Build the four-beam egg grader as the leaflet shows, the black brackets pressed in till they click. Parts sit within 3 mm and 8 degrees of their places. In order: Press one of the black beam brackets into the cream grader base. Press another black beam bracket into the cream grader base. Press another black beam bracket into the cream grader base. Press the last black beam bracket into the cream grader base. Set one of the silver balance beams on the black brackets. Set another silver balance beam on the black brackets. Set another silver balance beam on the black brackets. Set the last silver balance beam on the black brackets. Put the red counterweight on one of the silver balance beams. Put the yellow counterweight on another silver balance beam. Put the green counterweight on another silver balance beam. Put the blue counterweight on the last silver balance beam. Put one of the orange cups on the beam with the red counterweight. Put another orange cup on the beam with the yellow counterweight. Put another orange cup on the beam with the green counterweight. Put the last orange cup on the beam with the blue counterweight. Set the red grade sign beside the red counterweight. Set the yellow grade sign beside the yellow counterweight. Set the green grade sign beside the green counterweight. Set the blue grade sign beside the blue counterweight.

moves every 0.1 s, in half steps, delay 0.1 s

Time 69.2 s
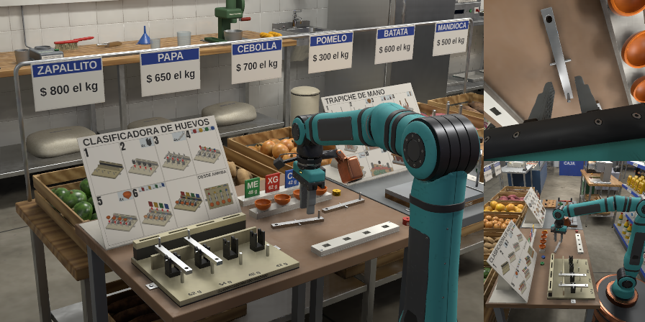C519 R544690679500600500467500594034

R498546497
R501528497
hold
hold
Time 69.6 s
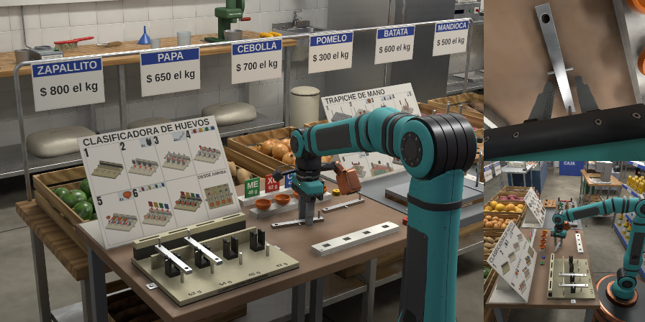C519 R543697679500600500467500594034

hold
R502498499500500500466
hold
hold
hold
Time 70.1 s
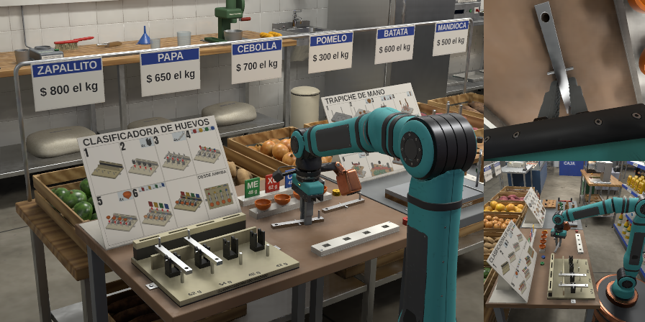C519 R544697679500600500467500594015

R499494498
R498474497
R495448491500498500500
R482420478500490500500
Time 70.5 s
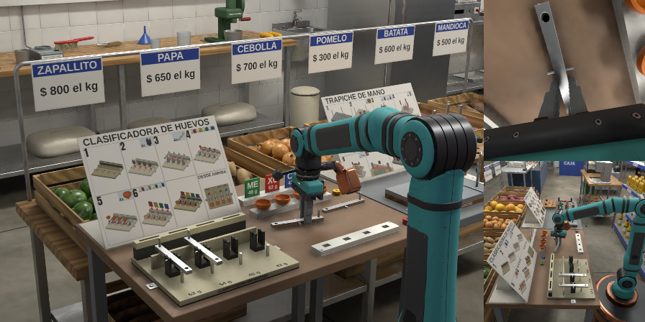C519 R543693679500600500467500594015

R466408464500478500500
R447414448500456500500
R434430435500436500500
R426452425500422500500
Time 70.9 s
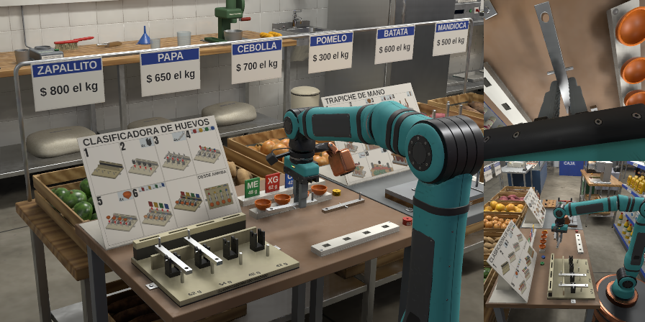C519 R535679671500600500446500584015

R423468423500418500500
R422480421498416501500
R421488420498416501500
R420494418498416501500
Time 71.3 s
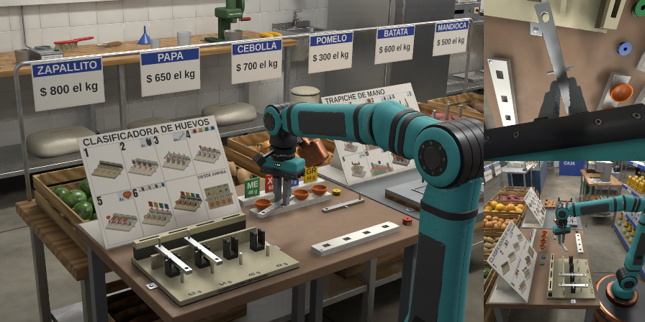C519 R522674658501600500412501548015

R420494418499416503500
R421494417499416503500
R422496419499416503500
R422498419498416501500
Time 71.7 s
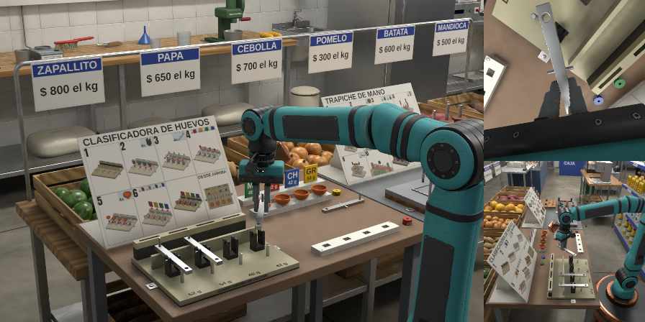C519 R508674644501600501400501498015

R421502420498418501500
R420506418498426501500
R422512421498436501500
R438518437498458501500
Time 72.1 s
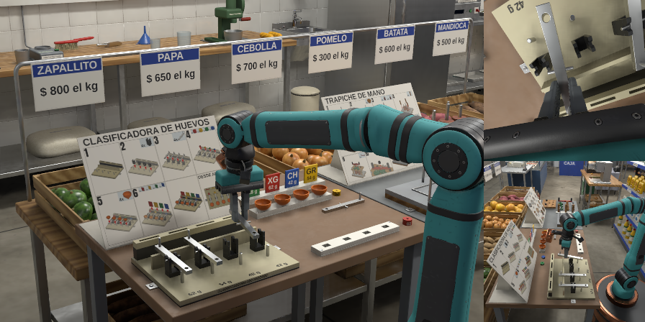C519 R494675630501600501412501453015

R460522457498476501500
R482518478
hold
hold
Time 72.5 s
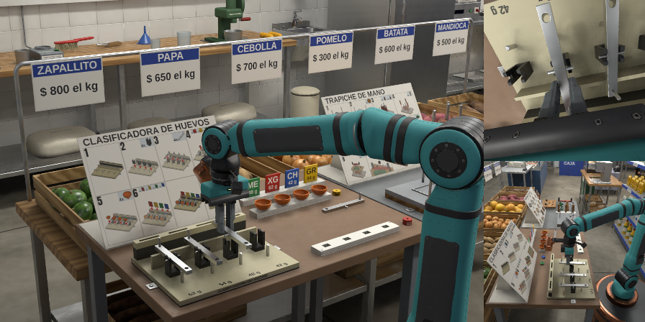C519 R488678624501600500417500444015

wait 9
R503500501
R503504501497500499500
R503508501
R502508499
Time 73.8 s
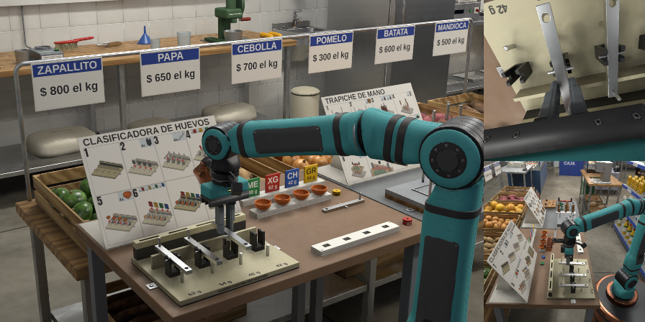C519 R488679625501600499417500444015

R502510499
R502510499
R502510499
R503510498
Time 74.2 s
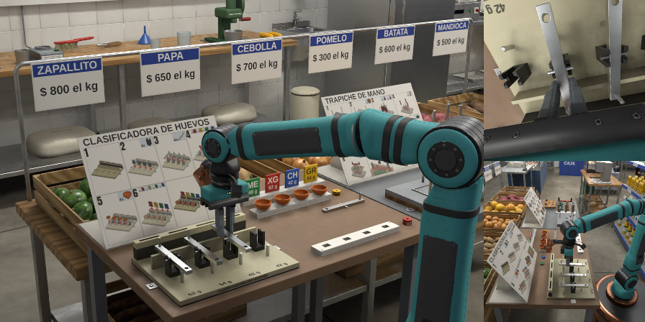C519 R488681625501600499417500444015

R503510498
R502510499
R502506499
R502502499
